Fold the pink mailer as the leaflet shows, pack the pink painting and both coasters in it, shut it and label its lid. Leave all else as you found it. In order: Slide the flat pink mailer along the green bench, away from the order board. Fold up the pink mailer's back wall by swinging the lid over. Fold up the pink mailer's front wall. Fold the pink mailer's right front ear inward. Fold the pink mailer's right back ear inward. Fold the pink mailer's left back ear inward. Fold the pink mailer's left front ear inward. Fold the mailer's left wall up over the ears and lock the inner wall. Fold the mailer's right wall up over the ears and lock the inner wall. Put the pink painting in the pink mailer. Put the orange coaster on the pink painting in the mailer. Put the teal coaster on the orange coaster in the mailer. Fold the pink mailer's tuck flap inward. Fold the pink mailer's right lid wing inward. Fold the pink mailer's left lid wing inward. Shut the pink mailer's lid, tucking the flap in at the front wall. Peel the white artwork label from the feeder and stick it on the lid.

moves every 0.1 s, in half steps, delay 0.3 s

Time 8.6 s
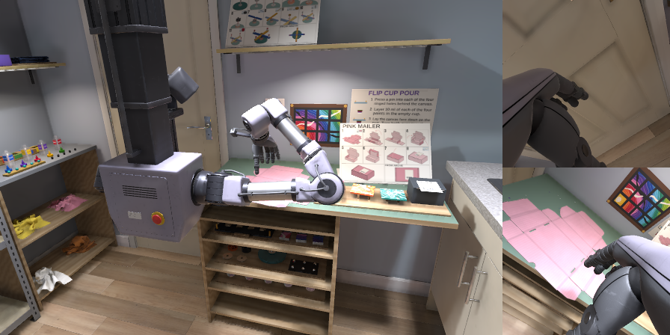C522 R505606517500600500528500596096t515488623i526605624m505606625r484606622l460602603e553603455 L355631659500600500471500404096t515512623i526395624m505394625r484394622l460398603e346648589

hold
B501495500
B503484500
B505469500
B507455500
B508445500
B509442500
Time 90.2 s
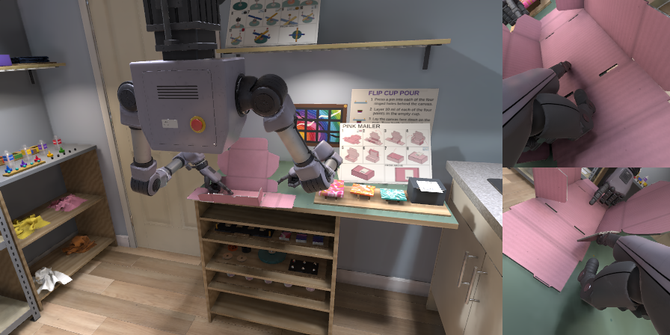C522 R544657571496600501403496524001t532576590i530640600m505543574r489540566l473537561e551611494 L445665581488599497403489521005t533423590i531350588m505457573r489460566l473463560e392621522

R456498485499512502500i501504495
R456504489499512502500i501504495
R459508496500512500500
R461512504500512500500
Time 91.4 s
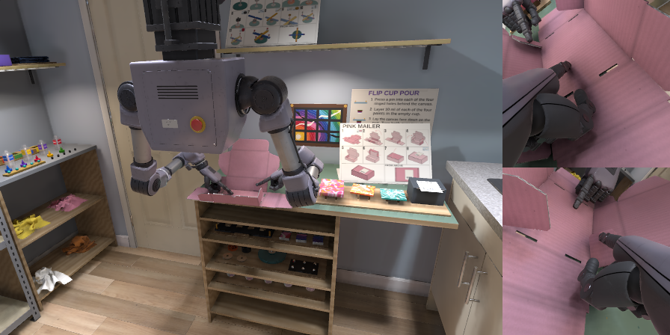C522 R523660570495600502412495548004t532576590i531646594m505543574r489540566l473537561e537618482 L445665581488599497403489521005t533423590i531350588m505457573r489460566l473463560e392621522

Ri500499500
Ri499495506
Ri499491511
Ri499494508
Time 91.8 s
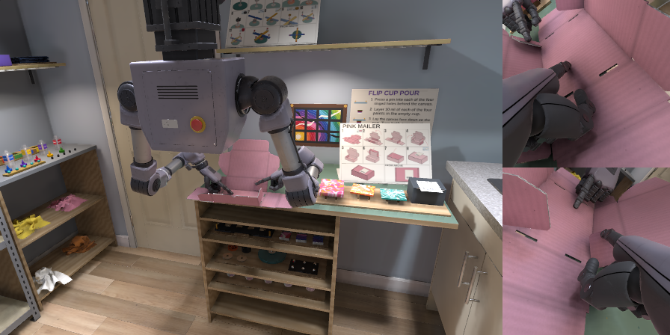C522 R523660570495600502412495548006t532576590i531649589m505543574r489540566l473537561e537618482 L445665581488599497403489521005t533423590i531350588m505457573r489460566l473463560e392621522

Ri500496506
Ri500496505
R506498494500498500500i500498502
R523486483500490500500i500500499
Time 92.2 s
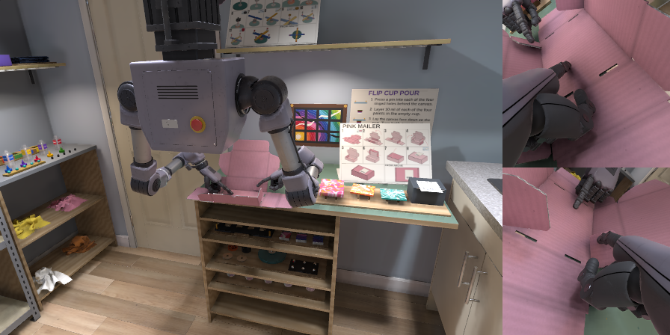C522 R523660570495600502412494547002t532576590i530642598m505543574r489540566l473537561e537618482 L445665581488599497403489521005t533423590i531350588m505457573r489460566l473463560e392621522

R540476476500484500500i501504495
R553478481498480499500i501505493
R556486489500480500500i501505494
R555494491501484503500i500501499
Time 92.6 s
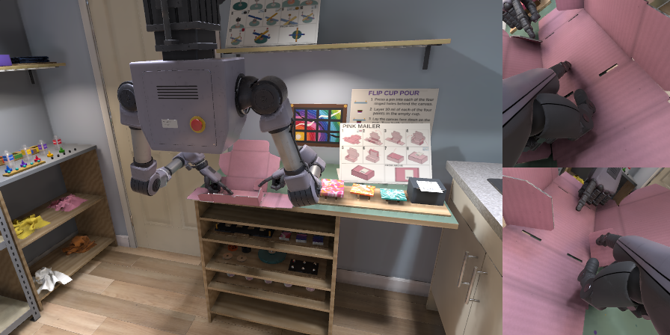C522 R526658568495600503410494543001t532576590i530641600m505543574r489540566l473537561e539618482 L445665581488599497403489521005t533423590i531350588m505457573r489460566l473463560e392621522

R545500477500488504500i500499502
R530500450501492510500i500498503 L489526494499504515500
R514492432501496514500 L491526495499506515500
R503474440496498520500i500499501 L491526495501508514500
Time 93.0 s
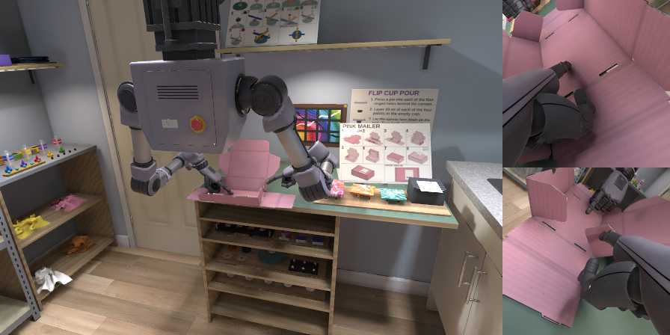C522 R538655565493600502405493531004t532576590i531645594m505543574r489540566l473537561e548614484 L445665581488599497403489521005t533423590i531350588m505457573r489460566l473463560e392621522

R496464461491498520500 L490526497501508514500
R496476482493498512500
hold
hold
